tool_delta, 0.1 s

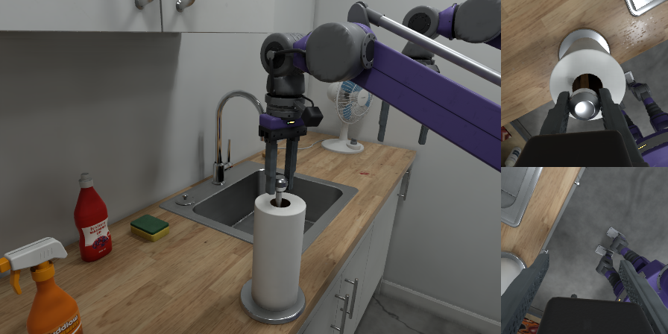R 350 223 774, 0 100 0, 99 0 -16, 78. L 63 278 615, 0 100 0, 84 0 54, 31. Camera 553, 1 37 93, 100 -3 0

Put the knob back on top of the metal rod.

R500500500 L500499501500499556469
